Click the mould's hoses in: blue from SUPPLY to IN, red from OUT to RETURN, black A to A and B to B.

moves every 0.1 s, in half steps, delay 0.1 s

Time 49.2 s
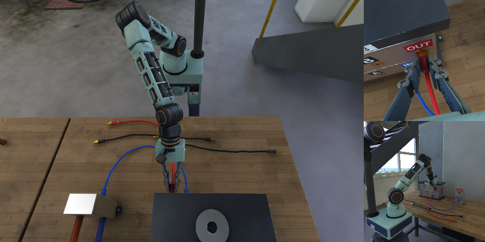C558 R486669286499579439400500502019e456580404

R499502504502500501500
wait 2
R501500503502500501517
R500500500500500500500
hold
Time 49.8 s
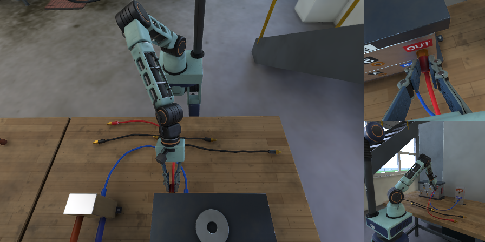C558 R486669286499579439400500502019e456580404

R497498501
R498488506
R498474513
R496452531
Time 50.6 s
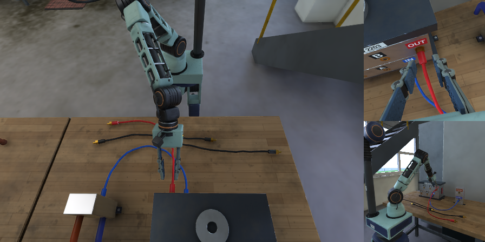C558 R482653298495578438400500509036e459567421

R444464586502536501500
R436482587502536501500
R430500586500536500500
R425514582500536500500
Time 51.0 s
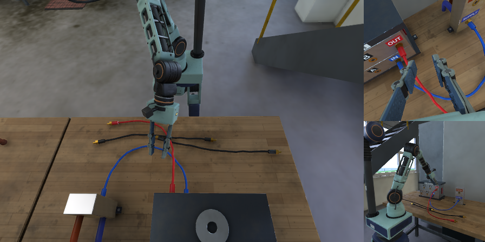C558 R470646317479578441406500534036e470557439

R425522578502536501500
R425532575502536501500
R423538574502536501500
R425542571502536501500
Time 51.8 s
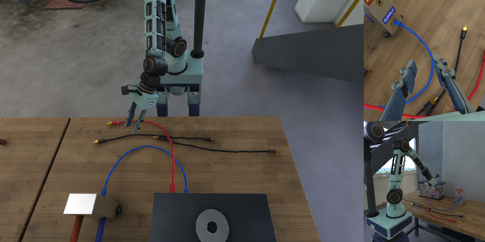C558 R438662349452578460437500578036e476555446

R429552566502536501500e465508480
R429552566502536501500e454512475
R430556564502536501500e454514472
R431558562499536502500e452518467
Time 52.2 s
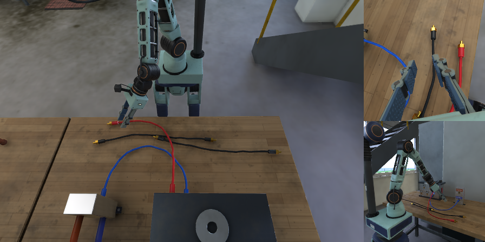C558 R422674363443578475460500592036e467557441

R435558560499534502500
R440558556502528501500
R450556548502520501500
R463552535
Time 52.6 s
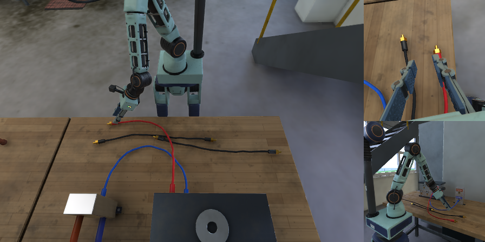C558 R408687376438577489482500598036e456562434

R477542521500504500500
R491528511
R497516505
hold
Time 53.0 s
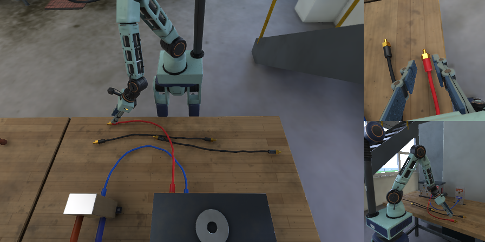C558 R403695380437577491485500599036e452565431

hold
hold
R498508499
R494518498499500502500
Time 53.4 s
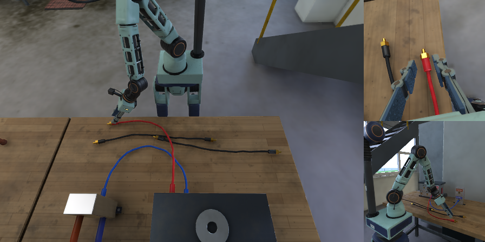C558 R403695380437577491485500599036e451566430

R492530497
R494538498
R496534499
R497526501
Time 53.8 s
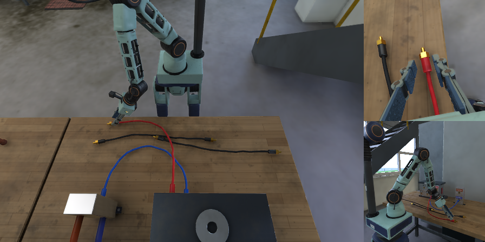C558 R402702380437577490485500599036e445571425

R497516501e481514492
R500510500
R500504500
hold
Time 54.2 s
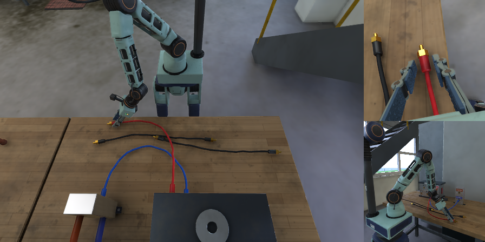C558 R401706380437577490485500599036e443573424

hold
R500500500500500500464
hold
hold
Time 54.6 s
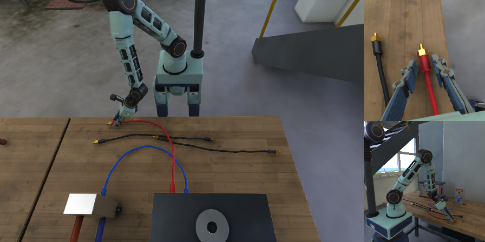C558 R401706380437577490485500599022e443573424

hold
hold
hold
hold
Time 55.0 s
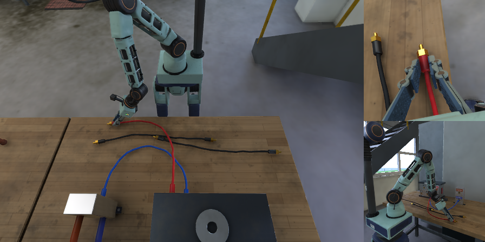C558 R401706380437577490485500599019e443573424

hold
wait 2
R500492500
R500480500
R499458497500498500500
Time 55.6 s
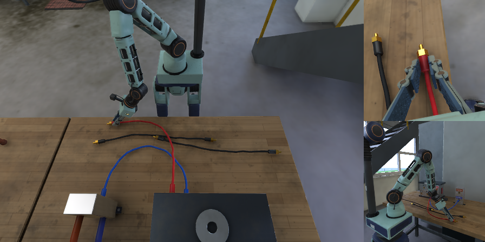C558 R401704380437577490485500599019e444571425

R500430493500494500500
R502416489500486500500
R503414485500474500500
R502418475500466500500
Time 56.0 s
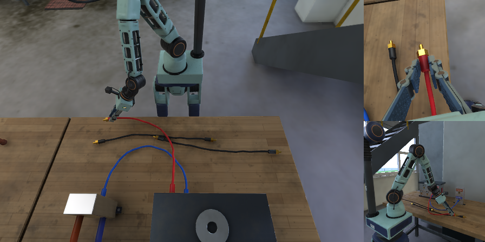C558 R402687378438577483473500596019e457561438

R503426466500464500500
R505434456500464500500
R508442448500464500500
R509454439500462500500
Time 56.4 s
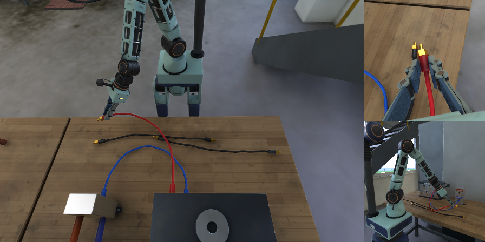C558 R403672369446577467448500586019e469556447

R510464430500462500500
R510476423500462500500
R510488423500462500500
R511494421500460500500
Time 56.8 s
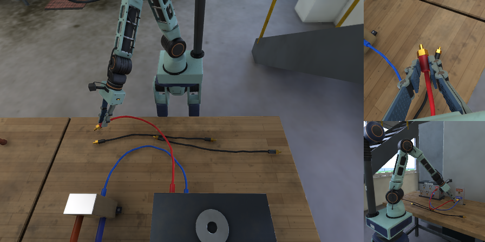C558 R405666352457577453426500568019e465557446

R511502421500462500500e427522491
R511506421500462500500
R511508421498462499500
R512506422498462499500
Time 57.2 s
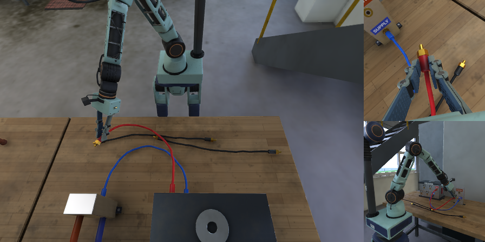C558 R407667337470578445412499547019e452561444

R512506422498462499500
R511506421500462500500
R508504422500462500500
R509504420498466499500
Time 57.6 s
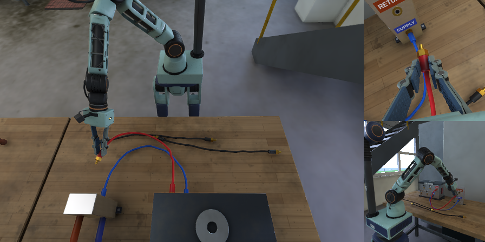C558 R410668317489578439401500517019e424579440

R507504419497472501500e437586457
R507504423499480502500e462570449
R504502436499490502500
R503500452
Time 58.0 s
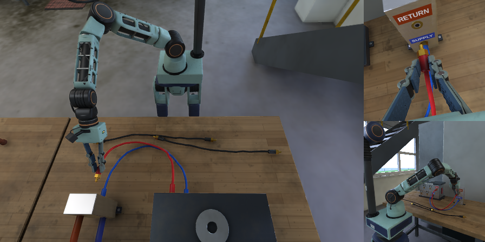C558 R411669301499578438400500501019e415595430

R502500471
R500500486
R499498494
hold
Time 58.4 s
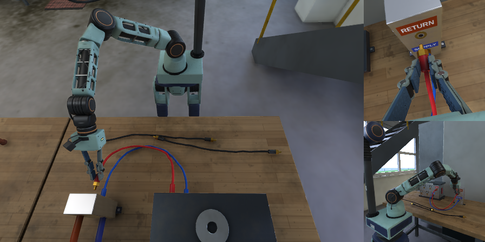C558 R411669297499578437400500502019e416596426

hold
hold
R497500498500498500500
R494498491
R493498486501498498500
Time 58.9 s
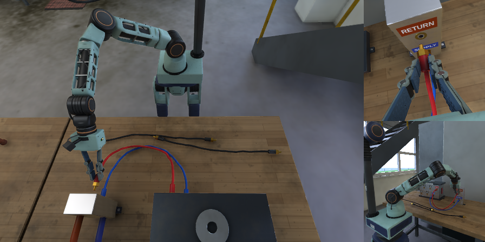C558 R410669296499578437400500501019e415597425

R495498485
R496500483502500501500
R498500482
R501500479499500502500
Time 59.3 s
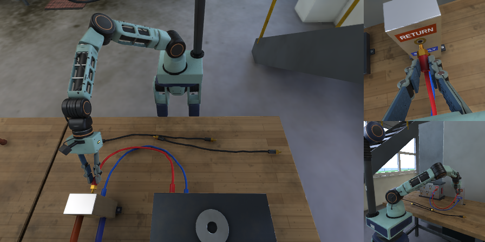C558 R409669293500579438400500500019e416600421

R500498478497500501500
R499496476496500499500
R499494468493500500500
R499494461493498500500
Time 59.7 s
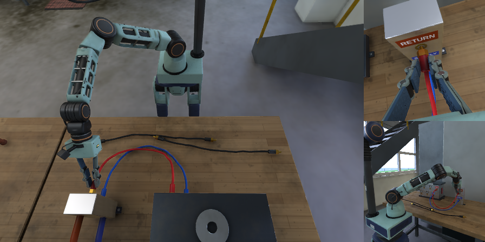C558 R409669289500578438400500500019e417602418

R499492461492498502500
R501492458490504501500
R502492461487508501500
R500494474490506501500
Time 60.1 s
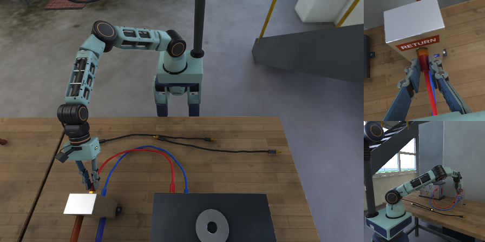C558 R409669287500579439400500500019e418603416

R499496490494500501500
R499498497497498501500
R499500504500498500500
R500500507500500500500
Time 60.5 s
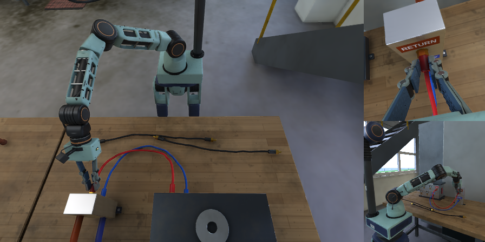C558 R409669287499579438400500500019e417602417

hold
hold
R501500503500500500517
R500500500
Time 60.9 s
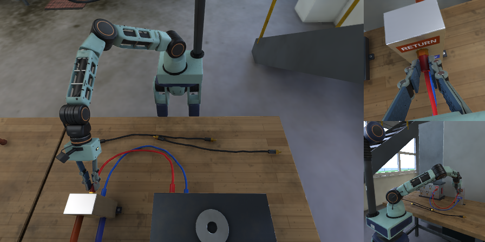C558 R409669287499578438400499500019e417601417

hold
R500498500
R500488507e495500508
R504474517
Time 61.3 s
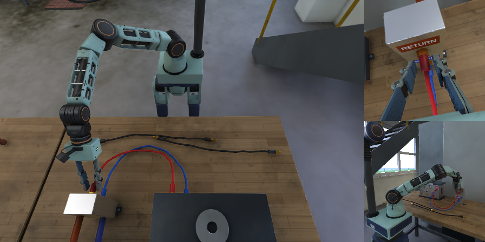C558 R410668288499578438400499500036e417601418

R511456534
R528442549500496500500
R548442562500484500500
R568452568500474500500
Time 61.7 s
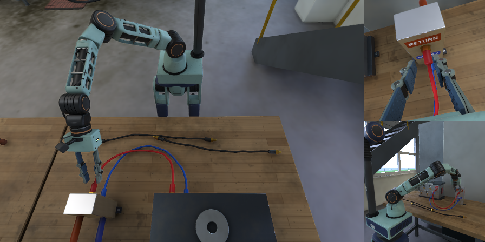C558 R414658296501578437400499498036e417592429

R581468567501468498500
R592482564501464498500e480500553
R595494559501462498500
R597502556499462497500
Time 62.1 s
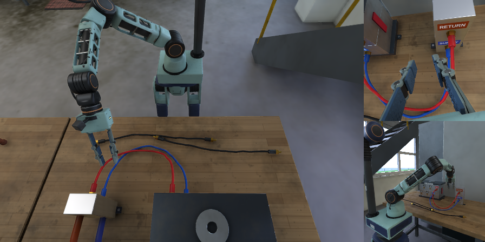C558 R432652310515578439403499475036e415590441

R602508552499462497500
R602514549501462498500
R600520548501464498500e480528506
R600522548499464497500
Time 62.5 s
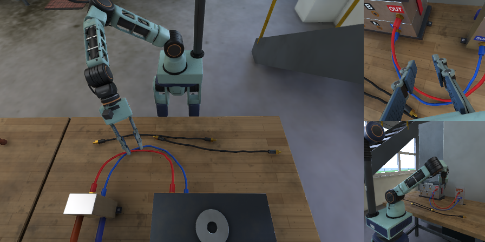C558 R454655321531578446414499449036e412593445

R601524547499462497500
R602526545501462498500
R600530544501464498500
R599532545501464498500
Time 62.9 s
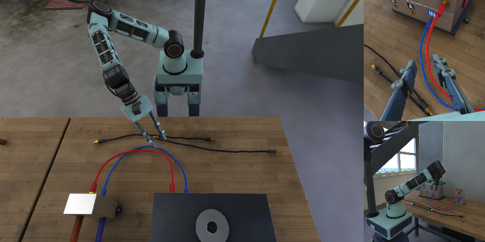C558 R476660331545578456431499428036e409598441

R595534545501464498500e492534461
R596538543501464498500e494536453
R593540541500464500500e499534450
R591544543498464499500
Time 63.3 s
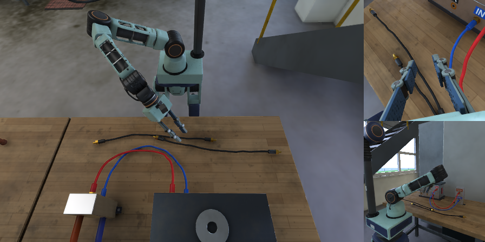C558 R497668341556578470453500412036e408604432

R588552541499464497500
R582558539501466498500
R571566534501472498500
R555568526500478500500
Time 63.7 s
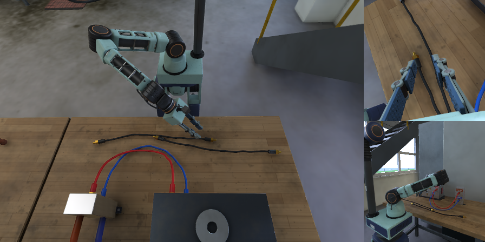C558 R514679349562577484475500403036e410611421

R535560516500486500500
R520552510e506526476
R508538505
R503522502
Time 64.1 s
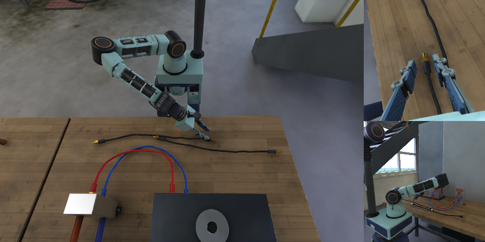C558 R524693353563577491486500401036e413618412

R500510500
hold
hold
R500500500
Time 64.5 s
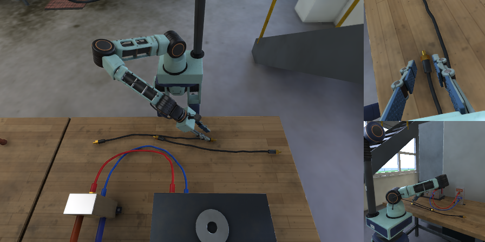C558 R524695353563577491486500401036e413619412

R500502500
R503510499
R506518499
R507530497
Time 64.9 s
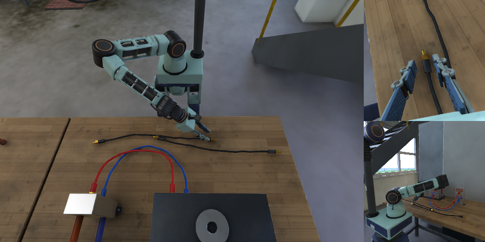C558 R524697353563577491486500401036e413619411

R507538497501500503500
R504536498
R501528498
R500518500
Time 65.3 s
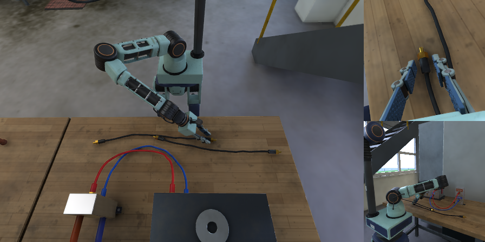C558 R525705352562578491486500401036e415621407

R500508500
hold
hold
R500500500500500500464
hold
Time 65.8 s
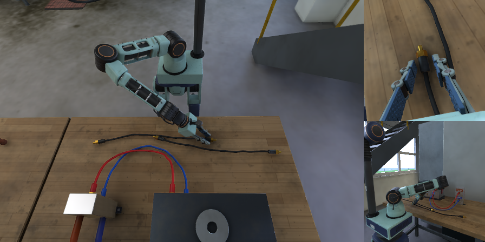C558 R525706352562578491486500401036e415622407

hold
hold
hold
hold
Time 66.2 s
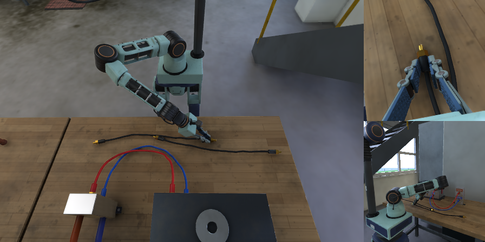C558 R525706352562578491486500401019e415622407

hold
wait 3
R500498500
R503488499
R506472502
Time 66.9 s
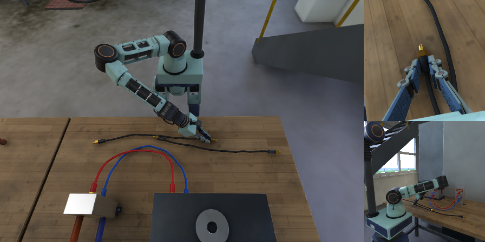C558 R525706352562578491486500401019e415622407

R523452505500504500500e512468500
R541438510500508500500
R567442515500516500500
R585452520500524500500
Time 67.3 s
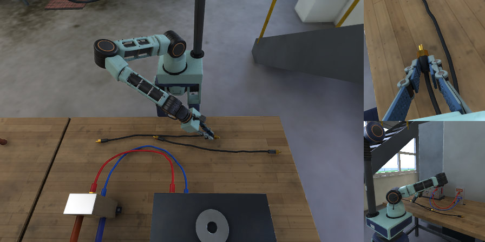C558 R532695354562578488481500402019e422608406

R587468521500528500500e613368492
R581480519500528500500e638366504
R573488516500526500500e654374519
R562494514500522500500e659394534
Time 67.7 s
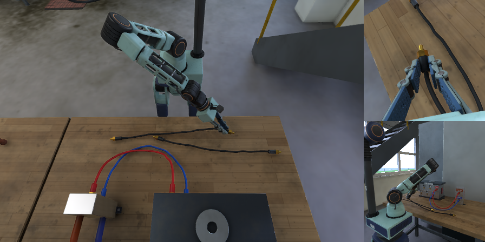C558 R550689358558578476462500407019e451580407

R552498515502518501500e655414544
R547496512502516501500e644436550
R549494508500518500500e629454551
R549496508499518502500
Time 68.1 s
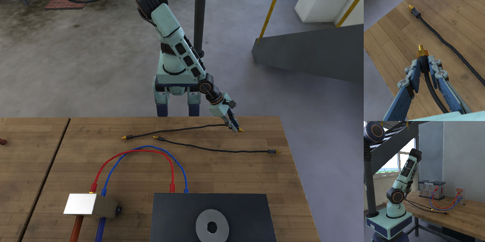C558 R562688361555578470451501413019e482565417

R551496507499518502500
R552498508499516502500
R553498503499518502500e580498535
R553500489499520502500
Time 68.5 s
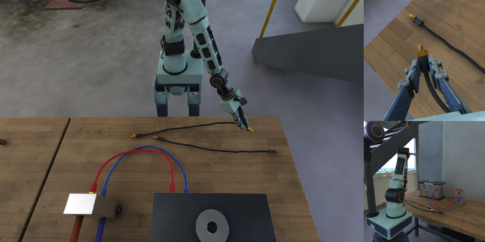C558 R574687362550578462439500420019e502563425

R537504472500524500500
R499508450500526500500
R457508434500528500500
R428508427500532500500
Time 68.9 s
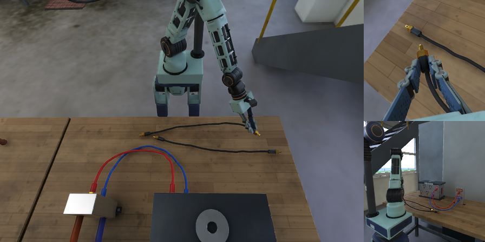C558 R579687355543578455428500431019e512565428

R417510429500534500500
R417510434499534502500
R415510433499534502500
R416508431499534502500
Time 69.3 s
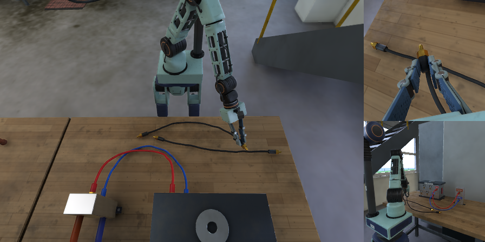C558 R562689340531578446413500450019e514566425

R417508429500536500500
R422508430500534500500
R424508427499534502500
R427508422499534502500
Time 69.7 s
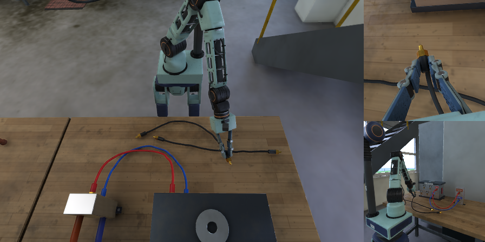C558 R544691325517578440403501474019e517570421

R436506418499532502500
R445504419499526502500
R458504425497516501500
R472504437498508499500
